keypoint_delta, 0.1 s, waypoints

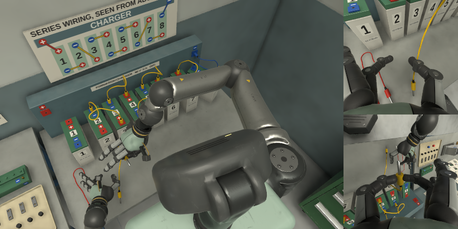R -149 823 379, -43 87 -24, -75 -49 -45, 9, tips 0 -16 128, 23 78 145, 0 11 130, -23 78 145. L -258 1046 393, -6 53 85, 100 7 3, 34, tips 0 27 144, 23 -103 129, 0 -25 146, -23 -101 131. Base. Camera 1918, 2 82 57, 100 -2 0

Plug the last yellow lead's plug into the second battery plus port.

R499454501494496495507504503t500508496i500501500m500487492r500500500 L547529486491499500500500498t500500500i500500500m500500500r500498499 B500499500
